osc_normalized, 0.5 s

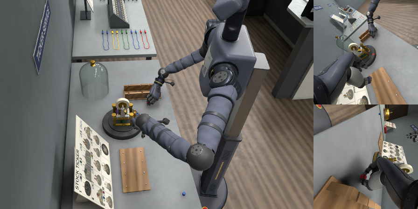R 391 -235 16, 57 10 -82, -18 98 0, 3, tips 15 34 124, 16 59 125, 6 44 68, -10 40 60, -21 40 54. L 394 214 242, 0 0 -100, -23 97 0, 15, tips 15 -25 124, 15 -68 126, 6 -43 74, -10 -40 66, -21 -39 60. Base. Camera 346 1100 1311, -1 -72 -70, -99 -7 8

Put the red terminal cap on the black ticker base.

[0.004, 0.038, 0.118, 0.000, 0.000, 0.000, 1.00, 0.000, 0.000, 0.000, 0.000, 0.000, 0.000, 0.000, 0.001, -0.014, 0.001, 0.005, -0.007, -0.003, 0.009, -0.012, 0.000, 0.000, 0.000, 0.000, 0.000, 0.000, 0.69, 0.000, 0.000, 0.000, 0.000, 0.000, 0.000, 0.000, 0.000, 0.000, 0.000, 0.000, 0.000, 0.000, 0.000, 0.000, 0.000, 0.000, 0.000]
